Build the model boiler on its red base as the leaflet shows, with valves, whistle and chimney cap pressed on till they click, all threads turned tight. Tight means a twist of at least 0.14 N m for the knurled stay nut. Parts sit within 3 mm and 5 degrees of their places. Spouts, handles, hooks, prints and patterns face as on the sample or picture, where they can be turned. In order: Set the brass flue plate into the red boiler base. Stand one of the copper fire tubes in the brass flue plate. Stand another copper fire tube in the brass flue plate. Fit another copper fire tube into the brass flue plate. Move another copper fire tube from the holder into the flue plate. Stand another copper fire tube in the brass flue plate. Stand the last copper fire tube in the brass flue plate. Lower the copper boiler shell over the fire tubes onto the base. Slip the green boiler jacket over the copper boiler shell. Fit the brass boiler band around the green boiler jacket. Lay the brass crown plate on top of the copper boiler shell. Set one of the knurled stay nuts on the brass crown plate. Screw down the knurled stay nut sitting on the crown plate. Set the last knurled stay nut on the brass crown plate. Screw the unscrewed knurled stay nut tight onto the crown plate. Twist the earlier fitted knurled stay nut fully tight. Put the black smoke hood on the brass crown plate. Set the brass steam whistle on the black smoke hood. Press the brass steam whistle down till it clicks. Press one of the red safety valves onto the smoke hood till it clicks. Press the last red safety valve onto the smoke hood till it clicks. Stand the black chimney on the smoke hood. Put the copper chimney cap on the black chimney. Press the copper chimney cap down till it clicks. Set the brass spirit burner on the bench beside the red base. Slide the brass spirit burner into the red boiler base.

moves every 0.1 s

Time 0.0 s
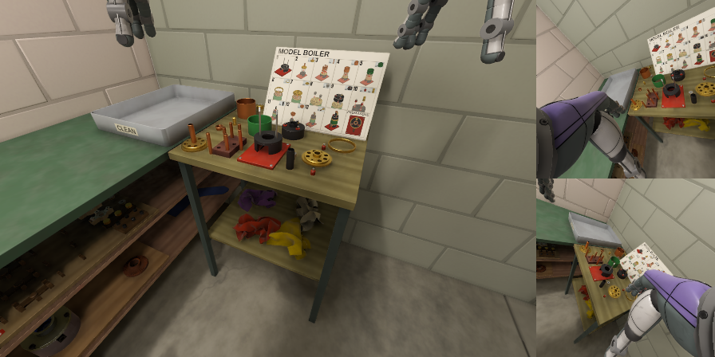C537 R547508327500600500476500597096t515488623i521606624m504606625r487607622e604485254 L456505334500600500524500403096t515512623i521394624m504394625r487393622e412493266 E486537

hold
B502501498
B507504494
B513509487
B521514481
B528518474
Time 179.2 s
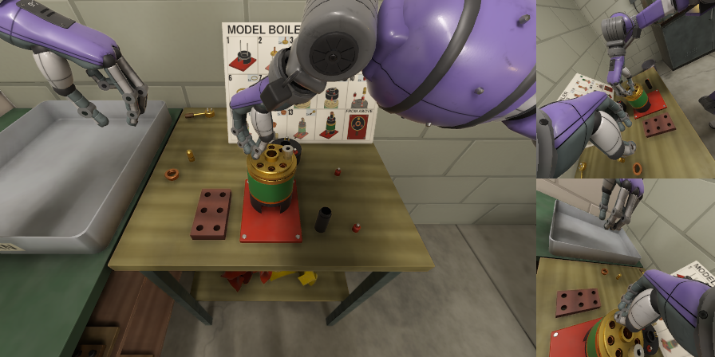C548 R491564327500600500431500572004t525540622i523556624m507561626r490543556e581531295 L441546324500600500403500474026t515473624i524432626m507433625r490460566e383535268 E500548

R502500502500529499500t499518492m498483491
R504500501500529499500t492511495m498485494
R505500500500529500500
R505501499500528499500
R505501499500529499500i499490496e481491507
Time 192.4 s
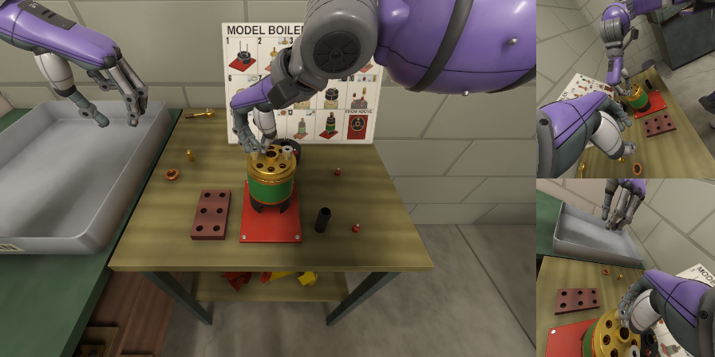C548 R491564329500600500427500568004t509536623i522559626m505552622r489543556e582510291 L441546324500600500403500474026t515473624i524432626m507433625r490460566e383535268 E500548

R497499497500515500500t518525489i498482492m500498499
R497499497500511500500
R496499497500509500500i497481492m500501501
R496499497500509500500t508522492i497487495m500497499
R496499497500510500500e491493502
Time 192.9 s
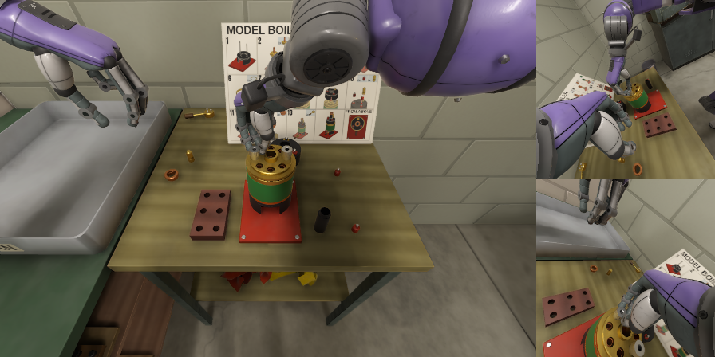C548 R491564328499600500442500582001t508538622i523559626m505550622r489543556e579509292 L440546324500600500403500474026t515473624i524432626m507433625r490460566e382535268 E500548

R496499497500517500500t509523491i498484494m500495498e487490503
R496499497500523500500e481490505
R496499497500527500500e478489506
R497499497499528500500e476490506
R497499497499528500500
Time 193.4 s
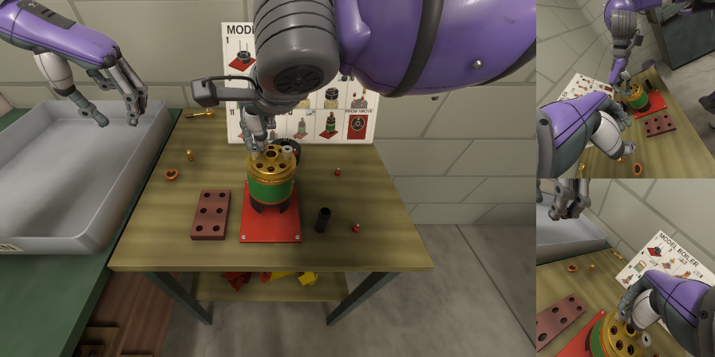C548 R491564328499600500478500598000t503546620i524556625m505552623r489543556e571504294 L440546324500600500403500474026t515473624i524432626m507433625r490460566e383535268 E500548

R497499497500528500500
R497499497500528499500
R498499497500529499500e470492505
R497500497500528500500t514512496i497487495m500489495
R497500497500528500500
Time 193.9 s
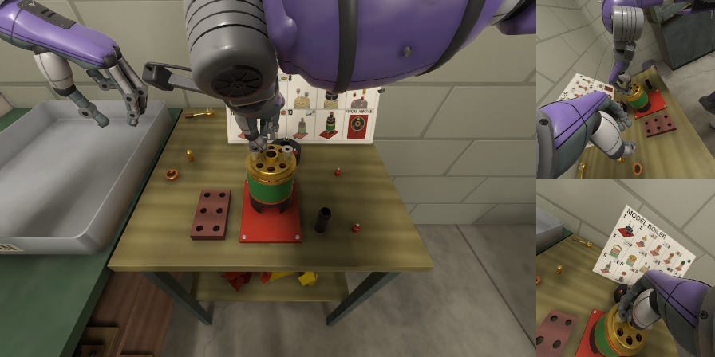C548 R491564328499600500527500596000t504551618i524554625m507556626r489543556e559501297 L441546324500600500403500474026t515473624i524432626m507433625r490460566e383535268 E500548

R497500497499528500500
R497500497499527500500i497488495m497487493e473498502
R497500497500527500500t513510497m497486493
R497500497500526499500i497489496
R497500496499517499500
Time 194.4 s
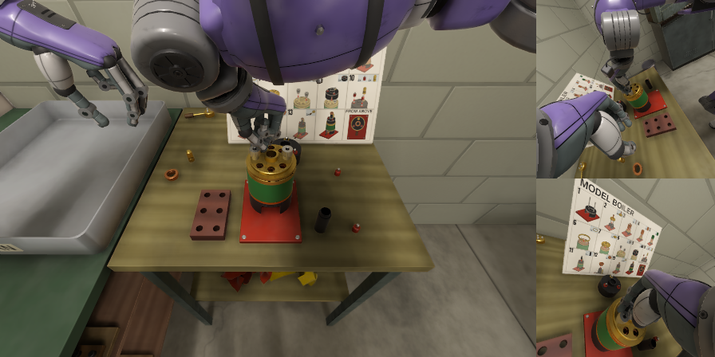C548 R491564329499600500569500573000t502554617i523550624m507557626r489543556e547501298 L440546324500600500403500474026t515473624i524432626m507433625r490460566e383535268 E500548

Ri498490496
hold
R500499499500500500500t515508497m498485492
hold
hold
